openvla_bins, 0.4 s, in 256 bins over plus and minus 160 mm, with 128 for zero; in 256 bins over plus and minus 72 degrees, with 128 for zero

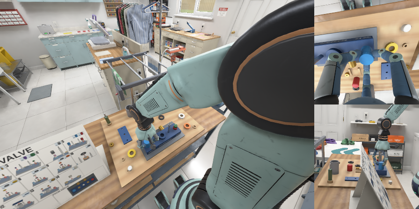R -54 200 564, 0 72 69, -100 -5 6, 30, tips 0 -24 145, 20 11 145, -20 12 146. Base. Camera 634, 0 -72 -69

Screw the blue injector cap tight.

128 129 128 128 177 175 28 128 128 128 129 129 129 127 128 129 128 128 128
